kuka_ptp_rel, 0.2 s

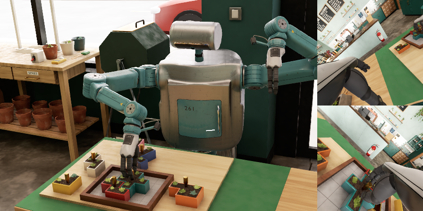R joints 112 39 -104 99 57 -68 79, 630 -190 89, 5 2 -100, 99 -17 4, 29, tips 15 25 125, 24 68 125, 6 69 126. L joints 136 71 -66 125 101 -107 56, 383 299 344, 1 0 -100, -100 -1 -1, 96, tips 15 12 123, 21 -106 124, 4 -106 125. Torso joints 210. Base. Camera 1916 227 861, -91 -21 -36, -21 98 -6

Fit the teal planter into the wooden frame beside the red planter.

R: PTP_REL {A1 2.14, A2 0.84, A3 1.71, A4 0.13, A5 2.93, A6 -1.41, A7 -3.17}
R: GRIP(29.6)
R: SET_thumb({thumb_x -0.6, thumb_y 1.3, thumb_z 0.1})
